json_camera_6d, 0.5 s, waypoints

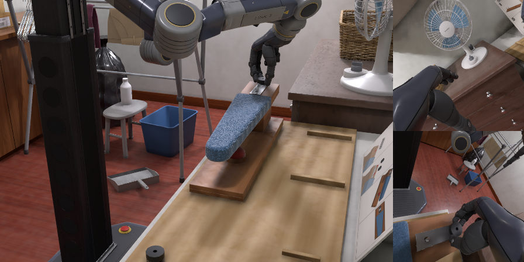R 171 -136 1167, 0 93 38, -43 -34 84, 23, tips 15 27 124, 24 65 125, 6 66 125, -10 40 65, -21 39 59. L 155 -359 1451, 32 91 26, -88 19 44, 96, tips 15 12 123, 21 -106 124, 4 -106 125, -13 -107 122, -28 -104 102. Base. Camera 477, -1 -92 -39
{"right": {"position": [0.171, -0.136, 1.167], "rotation": [-0.902, 0.166, -0.399, -0.432, -0.340, 0.835], "gripper": 0.023, "thumb": [0.015, 0.027, 0.124], "index": [0.024, 0.065, 0.125], "middle": [0.006, 0.066, 0.125], "ring": [-0.010, 0.040, 0.065], "little": [-0.021, 0.039, 0.059]}, "left": {"position": [0.155, -0.359, 1.451], "rotation": [-0.357, 0.369, -0.858, -0.876, 0.187, 0.445], "gripper": 0.096, "thumb": [0.015, 0.012, 0.123], "index": [0.021, -0.106, 0.124], "middle": [0.004, -0.106, 0.125], "ring": [-0.013, -0.107, 0.122], "little": [-0.028, -0.104, 0.102]}, "base": [0.000, 0.000, 0.000]}

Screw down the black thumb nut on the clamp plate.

{"right": {"position": [0.171, -0.136, 1.168], "rotation": [-0.789, -0.233, 0.568, 0.614, -0.306, 0.728], "gripper": 0.008, "thumb": [0.016, 0.036, 0.122], "index": [0.023, 0.061, 0.125], "middle": [0.006, 0.060, 0.124], "ring": [-0.010, 0.040, 0.060], "little": [-0.020, 0.040, 0.055]}, "left": {"position": [0.154, -0.359, 1.451], "rotation": [-0.357, 0.371, -0.857, -0.875, 0.187, 0.446], "gripper": 0.096, "thumb": [0.015, 0.012, 0.123], "index": [0.021, -0.106, 0.124], "middle": [0.004, -0.106, 0.125], "ring": [-0.013, -0.107, 0.122], "little": [-0.028, -0.104, 0.102]}, "base": [0.000, 0.000, 0.000]}
